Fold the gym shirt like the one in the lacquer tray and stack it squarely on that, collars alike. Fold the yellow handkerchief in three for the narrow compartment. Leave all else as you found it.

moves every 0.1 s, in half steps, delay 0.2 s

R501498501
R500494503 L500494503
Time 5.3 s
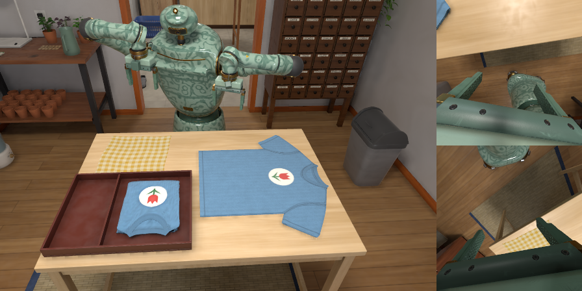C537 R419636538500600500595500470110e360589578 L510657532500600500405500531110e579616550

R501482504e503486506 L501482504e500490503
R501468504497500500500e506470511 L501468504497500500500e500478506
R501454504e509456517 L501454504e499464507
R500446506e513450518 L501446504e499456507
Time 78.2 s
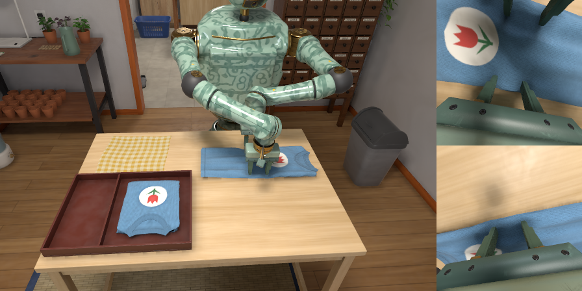C537 R536675445499599514400500497051e479608475 L534676478500599486400500498049e605606483

hold
L500506494501500499500
hold
L500506497
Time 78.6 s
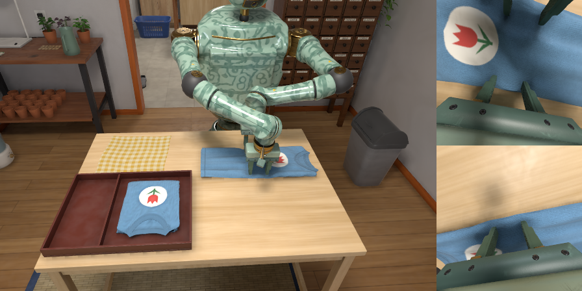C537 R536675445500599513400500497050e479608475 L534676478500599486400499498052e605606484

L500506497
hold
R501510496501500501503 L500506497500500500500
R501510496501500501495 L500506497500500500492
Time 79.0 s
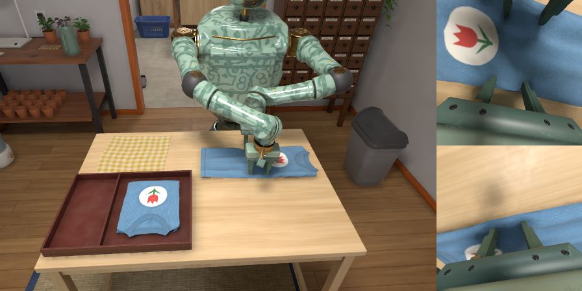C537 R536675445500599513400500497050e479608475 L534676478500599486400500498052e605606483

L501508496
hold
L499508496
R503512494500500500493 L499508496500500500494
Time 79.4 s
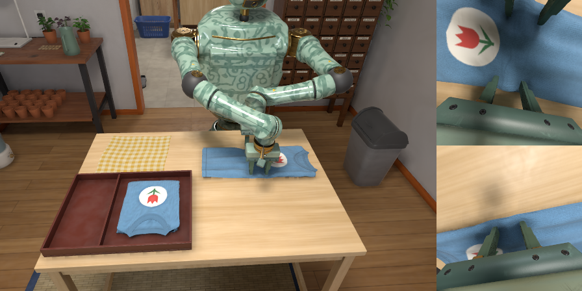C537 R536675446499599514400500497045e479608475 L534676478500599486400500498044e605606483

hold
R500510494 L501510496
hold
R501512493503500500496 L501508496501500499495
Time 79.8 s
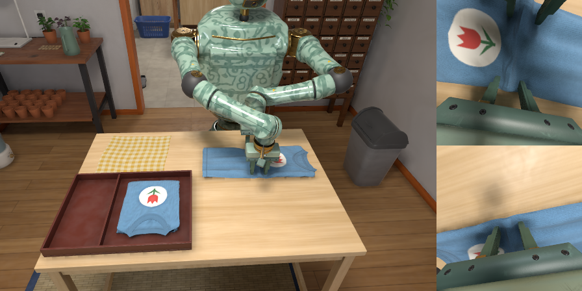C537 R536675446500599513400500497038e479608475 L534676478500599486400500498038e605606483

hold
R503510494501500501494 L499510496500500500495
hold
R501512496500500500495 L500510497500500500494
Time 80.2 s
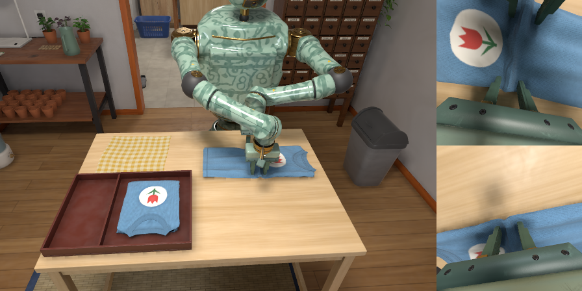C537 R536675445500599514400500497029e479608475 L534676477501599486400500498029e604606483

hold
R500510494501500501494 L501510496503500500495
hold
R503512494501500501494 L501508496501500499494
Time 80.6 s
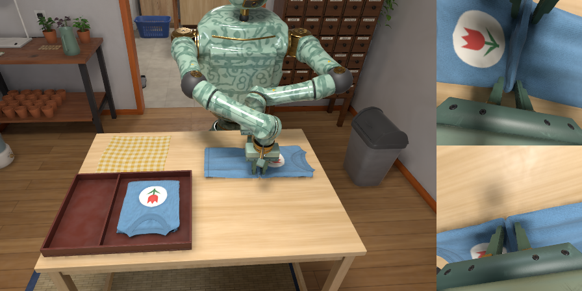C537 R536675446500599513400500497019e478608475 L534676478500599486400500498019e604606483

hold
R501510493500500500496 L500510497500500500495
hold
R501512493501500501496 L501510496500500500495
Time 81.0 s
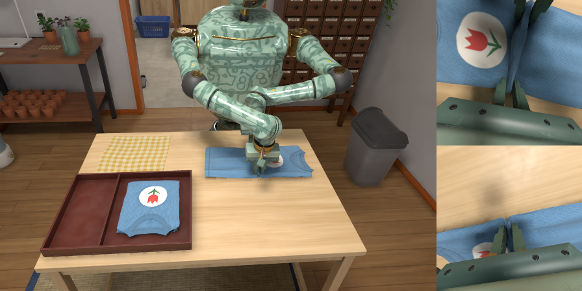C537 R536675446500599514400500497011e479608475 L534676477501599486400500498011e604606483

hold
hold
hold
hold
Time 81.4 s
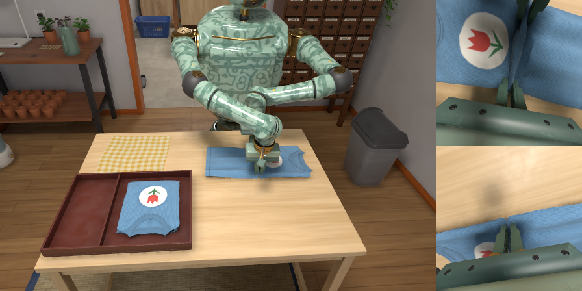C537 R536675446499599514400500497007e479608475 L534676478500599486400500497008e605606483

hold
hold
hold
R501510493
hold
hold
R501512496
hold
hold
R501510493
hold
R501512493
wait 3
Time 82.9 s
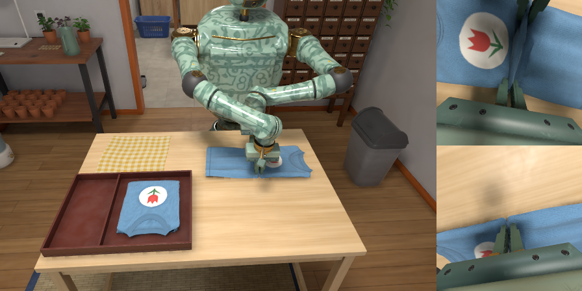C537 R536675446499599514400500497007e479608475 L534676478500599486400500497008e605606483

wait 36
R500504494 L501502496
R498494493 L501492496
R498480493501502499500 L503476497
R499468496 L501464499503500500500
R500460494 L500456497
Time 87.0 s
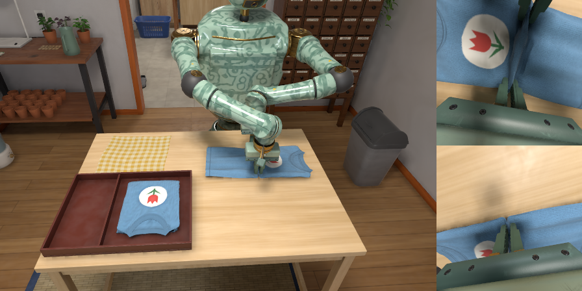C537 R536674445499599514400500497007e478608475 L534674477500599486400500498008e605605483

R501458493 L500454497
R503456494 L500452497
R501454496 L497452497
R501454496 L497452497
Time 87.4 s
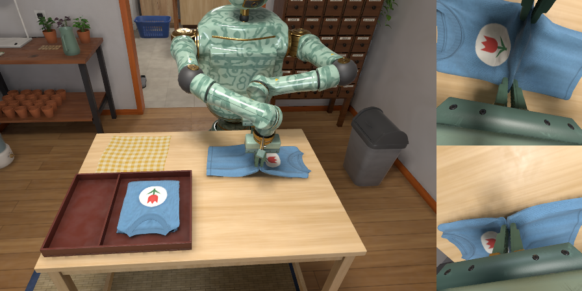C537 R535665445500599514400500498007e476603474 L535664478500599487400500497008e606598483

R503456494 L499454496
R503454494 L499454496
R503452494 L497452497
R503452494 L497452497e502454507
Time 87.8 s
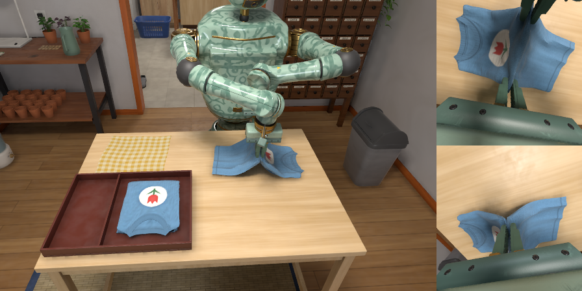C537 R535654445500599514400500498007e475596474 L535654477501599487400500497008e606590484

R503452494 L500452497
R503454494 L500454497
R503454494 L499454496
R503452494 L499452496
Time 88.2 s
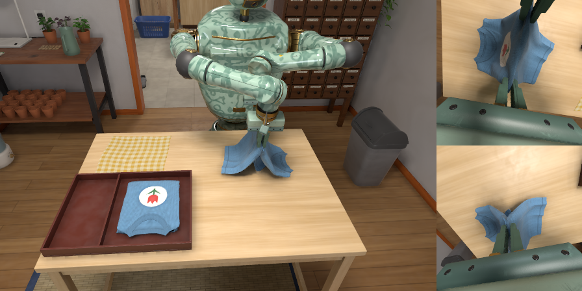C537 R535643445500599514400500498007e475589474 L535643477501599487400500497008e606582485

R503454494 L499452496
R503456494 L500456497
R501456493 L500456497500502500500
R498456493500506500500 L500456494500506500500
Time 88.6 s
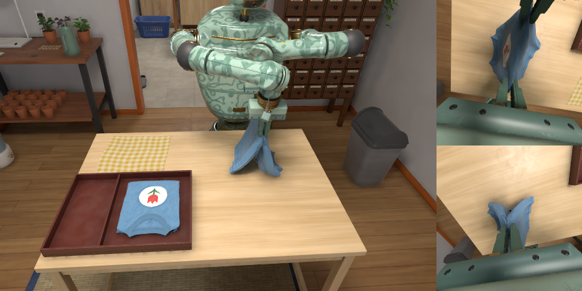C537 R535632445500599514400500498007e476583475 L535632477501599487400501497008e607575487

R494456492499512499500 L503454491500510500500e502466516
R490456487500518497500 L507456487500518497500
R486458486501524496500 L510458484499526496500
R484460485501530496500 L514460483500530494500
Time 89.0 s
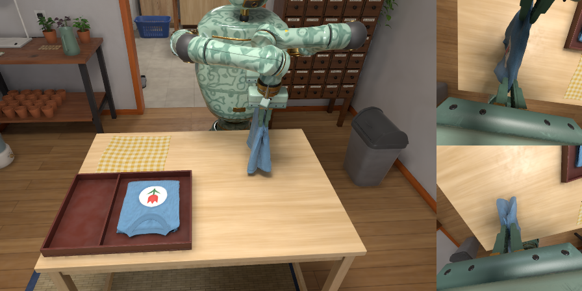C537 R534622445502599513400501504007e476577476 L535622477500599487400501503008e607569489

R483462483500530494500 L512464484500530494500
R486472486500524497500 L510472487500522497500
R491482489500516497500 L505482489500516497500
R497492492501508499500 L504492493
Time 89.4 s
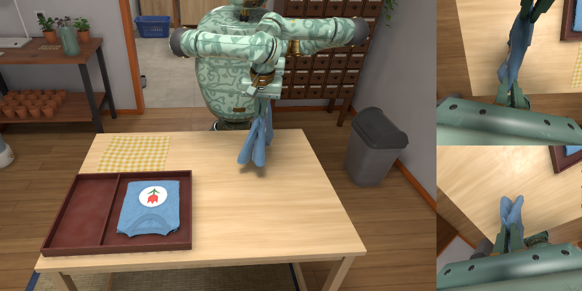C537 R530614443508599512403505524007e471573477 L538614474501599486403504523008e609567490

hold
L500502497
hold
R503502494
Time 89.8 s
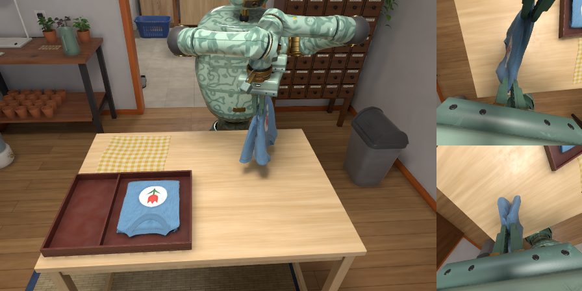C537 R529612442509599512404505529007e469572477 L539612473501599486404505528008e609566491

hold
hold
hold
hold
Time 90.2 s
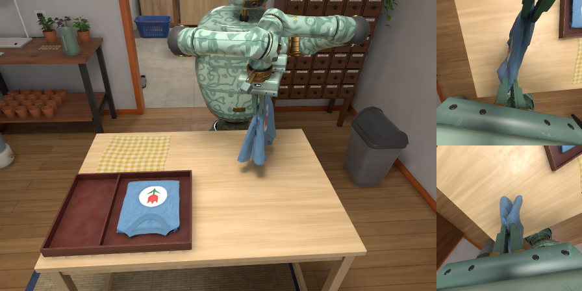C537 R529612442509599512404505529007e470572477 L539612473502599486404506528008e609566491

L499502496500502500500
hold
hold
hold
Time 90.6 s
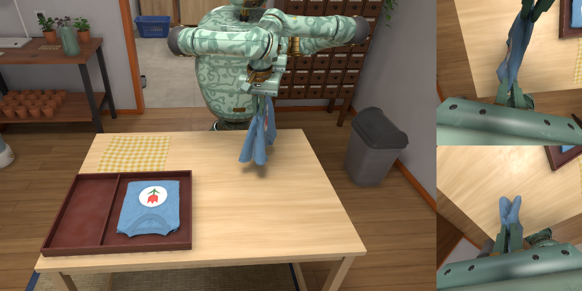C537 R529612442509599512404505529007e470572477 L539612473502599486404506528008e609566491

hold
hold
hold
hold
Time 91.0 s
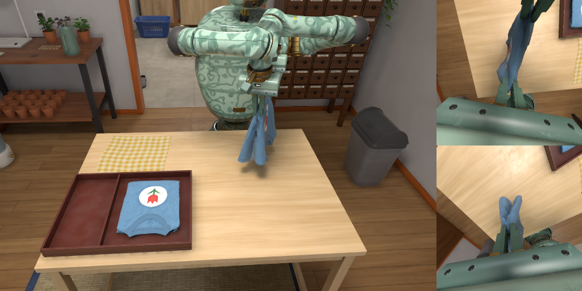C537 R529612442509599512404505529007e470572477 L539612473501599486404506528008e609566491

hold
R500500492499506499500 L501500493500504500500
R497498489499510496500 L503498489500508497500
R494494483498516493500 L507494481497514494500
R490492479498520493500 L507492476497520492500
R488490478497522494500 L508492472497522492500
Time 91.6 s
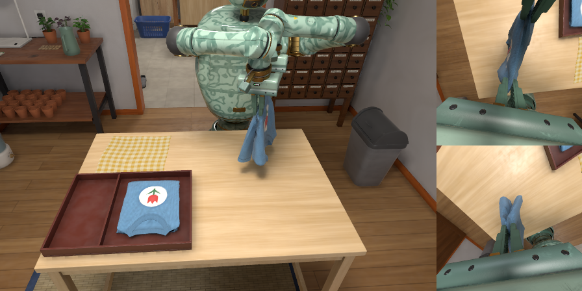C537 R529611442511599511406507532007e468572477 L539611472502599485405506531008e609566491

R488492478496524493500 L508494469496524493500
R490494476496524490500 L509494467496524493500
R488494475497524492500 L511496466496524493500
R488496475496524493500 L508496463494524492500e501502499
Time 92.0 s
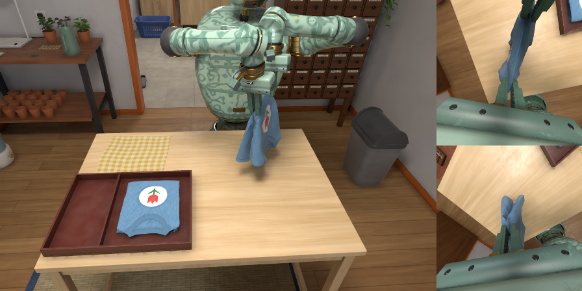C537 R526609439517598506412512546007e463573476 L541609467505598482411512545008e608567490

R490498476494524492500 L508498463494524492500
R488498478494524492500 L508498463494522492500
R487498476494524492500 L508498460493522493500
R488498475494524494500 L506500459493522493500
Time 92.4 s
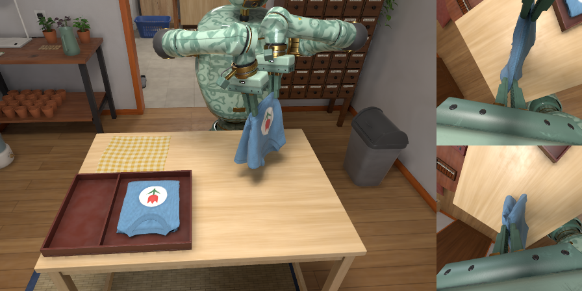C537 R524608434524597499422519560007e457574476 L543608460507597478421519559007e608571488

R491500475494524494500 L508500457493524493500
R491500475493524493500e466506503 L508500457493524493500
R491500475491524495500 L506500456491522492500
R490500476491524495500 L505500457490522493500
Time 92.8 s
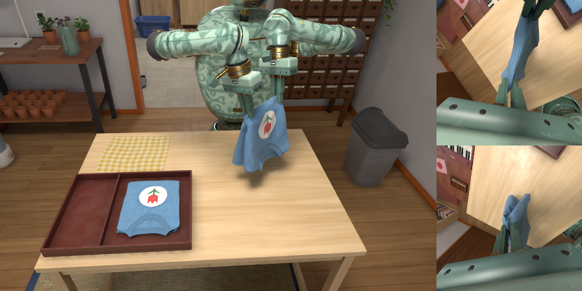C537 R521607430528596490435526572006e452576476 L544607452507596472433526570007e607575487

R491500475491524495500 L505500455490522493500
R492500476491524492500 L506502453491522495500e503516497
R494500475490524493500 L505502452491522495500e501520496
R492500473491524495500 L503500450489524495500e503520497
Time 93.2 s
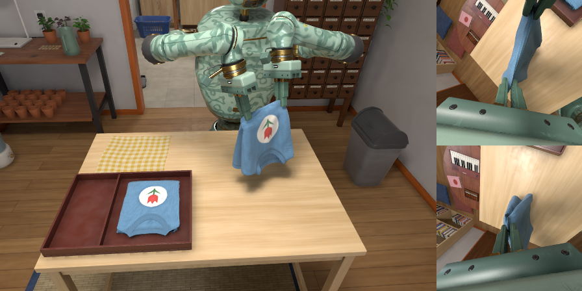C537 R519606426529593479450533580006e449579476 L546607444507593465447533578007e606580485

R494498472490524496500 L503500450489522495500e500518497
R495500473490522496500 L503500450487522496500
R495502470490524496500 L502502446487522496500
R497502469490524496500 L502502443489522497500
